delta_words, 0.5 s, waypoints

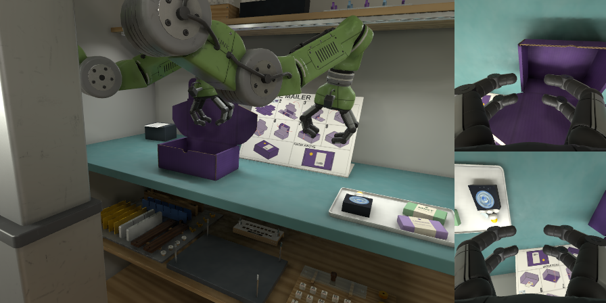R 264 152 755, -4 97 22, -88 -14 45, 39, tips 19 -28 130, 18 28 130, -18 28 131, -18 -28 131. L -37 151 920, 20 98 8, -86 13 50, 39, tips 18 28 130, 18 -27 130, -18 -28 130, -18 28 130. Base. Camera 320, 1 25 97, 100 -3 0

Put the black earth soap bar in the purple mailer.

R left 4 up 2 away 2 tipaway 0 open 1t500500500i500500500m500500500r500500500 L left 4 away 1 tipaway 0 close 1t500499500i500501500m500500500r500500500 B498482500
